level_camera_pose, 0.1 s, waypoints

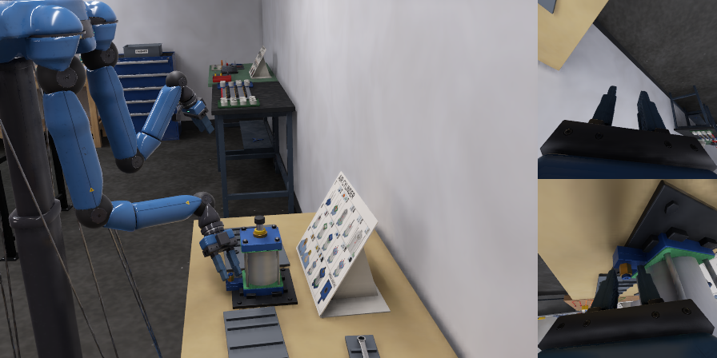R -135 786 1477, 37 77 -52, 82 0 58, 33. L -253 509 2112, 37 86 36, -69 0 72, 37. Base. Camera 843, -1 32 95, 100 3 0
R466696619537577448582500558033 L437627778537586536431500572037 B500500500

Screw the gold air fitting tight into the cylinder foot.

R466696619543577453574500567025 L437627778537586536432499573037 B500500499
